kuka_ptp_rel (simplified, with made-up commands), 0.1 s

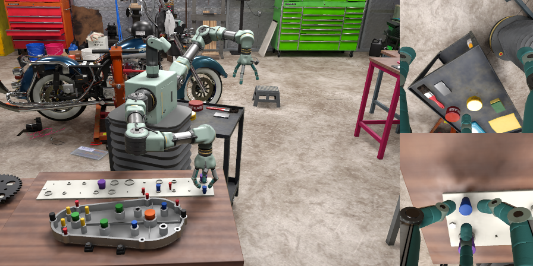R joints 87 66 -90 111 -126 107 20, 437 -366 1048, 0 0 -100, -99 17 0, 36, tips 0 -25 147, 23 13 147, -22 13 147. L joints -17 129 22 94 -87 107 -107, 414 436 1299, 0 0 -100, 0 -100 0, 142, tips 0 82 147, 71 -41 147, -71 -41 147. Torso joints 481. Base. Camera 840 -1623 1909, -29 86 -42, 94 33 1

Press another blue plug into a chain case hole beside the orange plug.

R: PTP_REL {A1 -0.43, A2 -0.01, A3 -0.02, A4 0.00, A5 -0.10, A6 -0.45, A7 0.25}
R: GRIP(26.3)
R: SET_thumb({thumb_x 0.0, thumb_y 3.0, thumb_z 0.0})
R: SET_index({index_x -2.1, index_y -1.3, index_z 0.1})
R: SET_middle({middle_x 2.1, middle_y -1.3, middle_z 0.0})
